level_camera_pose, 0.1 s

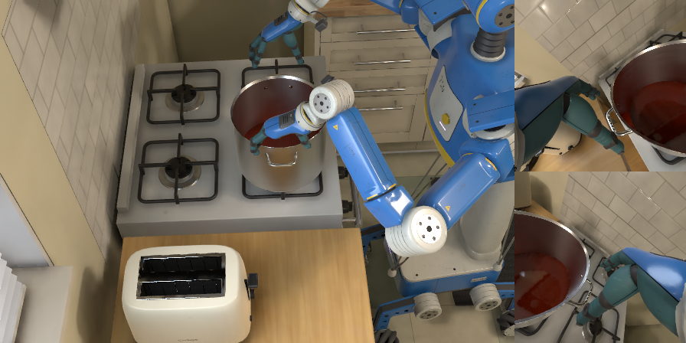R -8 1191 1269, 0 99 -14, -100 0 -1, 96, tips 15 -12 123, 21 106 124, 4 106 125. L -3 1191 988, 0 99 14, 100 0 2, 96, tips 15 12 123, 21 -106 124, 4 -106 125. Camera 1454, -4 79 61, 100 5 0
R498798567500599486400500499096t500500500i500500500m500500500 L499798497500599514600500502096t500500500i500500500m500500500

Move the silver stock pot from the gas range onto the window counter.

R498800567t500505501i500495501m500495500 L499800497t500496501i500505501m500505500
